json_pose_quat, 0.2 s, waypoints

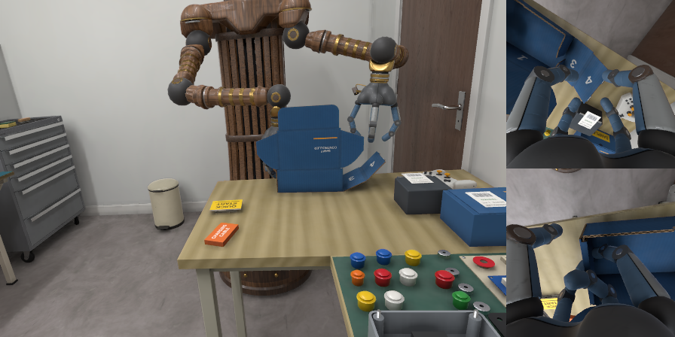R 628 146 47, 0 -4 -100, 80 60 -2, 32, tips 0 -80 179, 17 0 178, 0 -28 107, -19 1 179. L 628 474 172, 1 -10 -99, -96 26 -3, 68, tips 0 44 179, 44 0 179, 0 -44 179, -44 0 179. Base. Camera 1779 181 440, -95 -11 -31, -9 99 -8
{"right": {"position": [0.628, 0.146, 0.047], "rotation": [0.009, 0.446, 0.895, -0.018], "gripper": 0.032, "thumb": [0.000, -0.080, 0.179], "index": [0.017, 0.000, 0.178], "middle": [0.000, -0.028, 0.107], "ring": [-0.019, 0.001, 0.179]}, "left": {"position": [0.628, 0.474, 0.172], "rotation": [0.028, 0.605, -0.795, 0.042], "gripper": 0.068, "thumb": [0.000, 0.044, 0.179], "index": [0.044, 0.000, 0.179], "middle": [0.000, -0.044, 0.179], "ring": [-0.044, 0.000, 0.179]}, "base": [0.000, 0.000, 0.000]}

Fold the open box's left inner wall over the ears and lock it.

{"right": {"position": [0.626, 0.145, 0.039], "rotation": [0.010, 0.447, 0.894, -0.015], "gripper": 0.036, "index": [0.017, -0.001, 0.178], "middle": [0.001, -0.023, 0.121], "ring": [-0.015, 0.006, 0.177]}, "left": {"position": [0.632, 0.545, 0.132], "rotation": [0.098, 0.737, -0.655, 0.133], "thumb": [0.000, 0.043, 0.179], "index": [0.043, 0.000, 0.179], "middle": [0.000, -0.043, 0.179]}, "base": [0.000, 0.000, -0.001]}
